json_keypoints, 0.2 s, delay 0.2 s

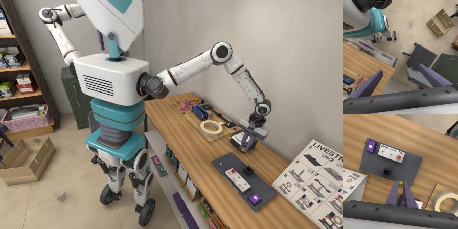R 165 -707 135, 0 0 -100, 45 89 0, 17. L 340 280 472, 0 0 -100, 0 100 0, 128. Base. Camera -537 -549 720, 77 30 -56, 40 -92 6
{"right": {"points": [165.0, -707.5, 255.1, 156.9, -723.7, 135.1, 173.2, -691.0, 135.2]}, "left": {"points": [340.2, 280.2, 591.7, 340.0, 354.4, 471.8, 340.0, 206.4, 471.6]}, "base": [0.0, 0.0, 0.000]}

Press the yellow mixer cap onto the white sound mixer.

{"right": {"points": [166.9, -706.9, 255.0, 160.1, -719.6, 135.0, 172.9, -694.1, 135.0]}, "left": {"points": [339.4, 281.3, 591.7, 339.4, 355.3, 471.7, 339.4, 207.3, 471.7]}, "base": [0.0, 0.0, -0.101]}
